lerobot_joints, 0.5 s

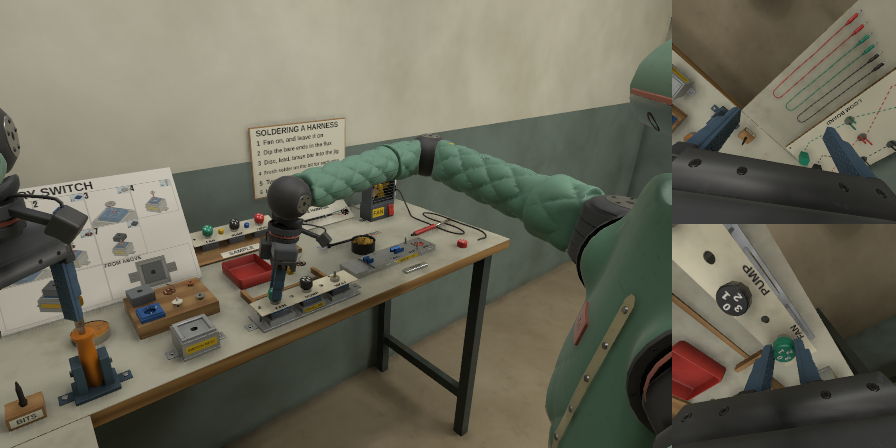R joints 97 50 -93 119 88 -81 37, 702 -157 69, 16 10 -98, -54 84 0, 27. L joints 118 53 -101 101 108 -98 48, 753 314 261, 0 0 -100, 0 100 0, 110. Torso joints 507. Base. Camera 324 563 535, 30 -88 -37, -95 -31 -1
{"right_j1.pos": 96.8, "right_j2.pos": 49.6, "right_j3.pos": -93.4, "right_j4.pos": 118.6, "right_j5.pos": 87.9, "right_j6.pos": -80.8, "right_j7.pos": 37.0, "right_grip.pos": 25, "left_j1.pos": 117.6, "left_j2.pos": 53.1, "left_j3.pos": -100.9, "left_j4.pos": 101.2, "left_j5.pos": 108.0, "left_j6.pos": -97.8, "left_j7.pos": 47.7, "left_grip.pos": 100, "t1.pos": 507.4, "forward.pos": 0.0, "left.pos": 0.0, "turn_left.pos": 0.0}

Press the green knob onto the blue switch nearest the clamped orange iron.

{"right_j1.pos": 97.2, "right_j2.pos": 49.6, "right_j3.pos": -92.8, "right_j4.pos": 118.6, "right_j5.pos": 89.1, "right_j6.pos": -81.8, "right_j7.pos": 36.9, "right_grip.pos": 0, "left_j1.pos": 117.8, "left_j2.pos": 53.3, "left_j3.pos": -100.8, "left_j4.pos": 101.4, "left_j5.pos": 108.1, "left_j6.pos": -97.9, "left_j7.pos": 47.9, "left_grip.pos": 100, "t1.pos": 507.0, "forward.pos": 0.0, "left.pos": 0.0, "turn_left.pos": 0.0}
